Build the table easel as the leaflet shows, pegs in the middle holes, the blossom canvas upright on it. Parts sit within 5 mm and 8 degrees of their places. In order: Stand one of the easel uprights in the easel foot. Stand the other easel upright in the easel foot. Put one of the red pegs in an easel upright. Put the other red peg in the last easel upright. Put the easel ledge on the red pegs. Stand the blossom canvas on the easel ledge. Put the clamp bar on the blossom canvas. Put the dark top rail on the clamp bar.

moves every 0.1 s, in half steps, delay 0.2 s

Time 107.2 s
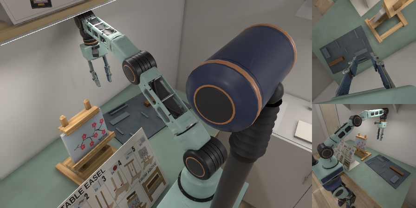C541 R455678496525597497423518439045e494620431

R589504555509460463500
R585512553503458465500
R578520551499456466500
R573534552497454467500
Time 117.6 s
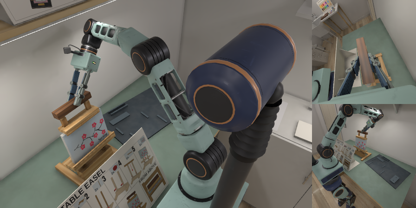C541 R431665440475572435420523555031e503601418

R502510499
R503510500
R503510500
R502508499
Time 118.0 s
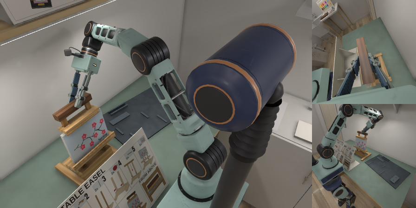C541 R431667440475572435420523555031e503601418

R502508499
R502510499
R502510499
R502506499
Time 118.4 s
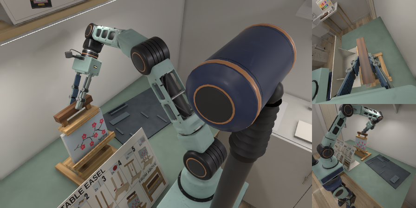C541 R432669440475572435420523555031e503601418

R502502499
hold
hold
R500504500500500500513
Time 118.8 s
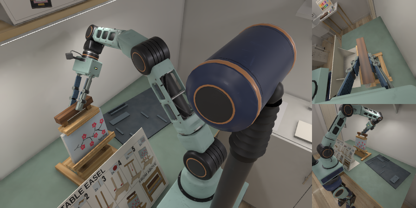C541 R432670440475572435420523555031e503601417

hold
hold
hold
R500498500
hold
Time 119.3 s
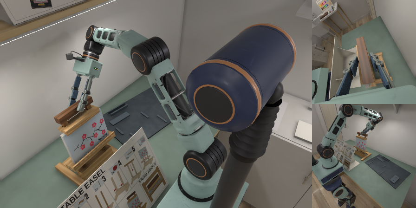C541 R432671440475572435420523555044e503601417

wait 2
R504500505
R509500511
R514500522
R518500529
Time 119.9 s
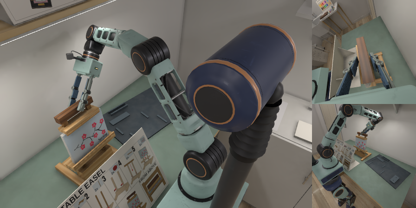C541 R433671441475572435420523555044e503601418

R524500537
R528500542
R529502543
R530502545
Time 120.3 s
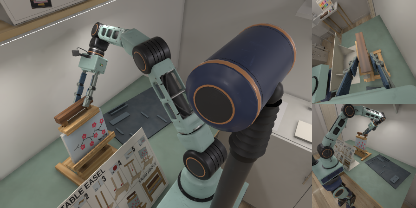C541 R437670447475572435420522555044e504602421

R530500542
R532498541
R539496540
R548492536
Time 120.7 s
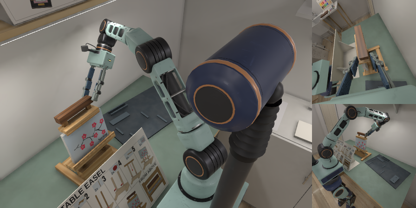C541 R444670456475571435420523555044e505605426

R557488531
R565484528
R563484522
R556486520
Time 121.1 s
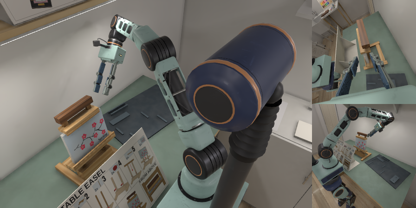C541 R455668464475571435420522555044e509606430

R540490512e508496501
R525494509
R510498503
hold
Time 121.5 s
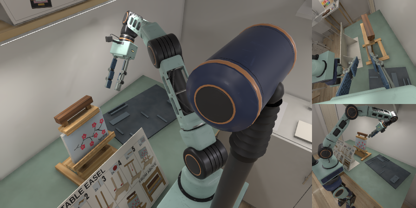C541 R466666468475571435420522555044e514604431

R500500500
hold
hold
hold
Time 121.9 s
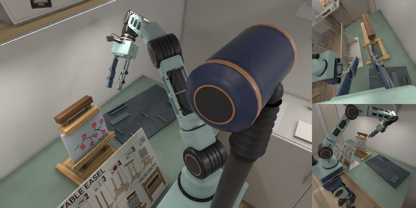C541 R466665468475571435420522555044e514604431

hold
hold
hold
hold
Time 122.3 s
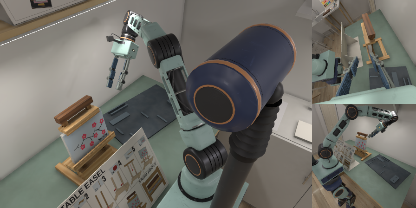C541 R466665468475571435420523555044e514604431

hold
hold
hold
hold
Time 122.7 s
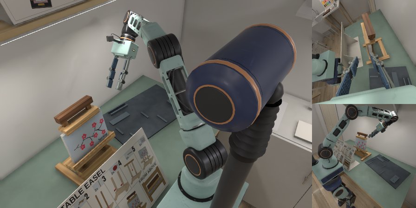C541 R466665468475571435420523555044e514604431

done
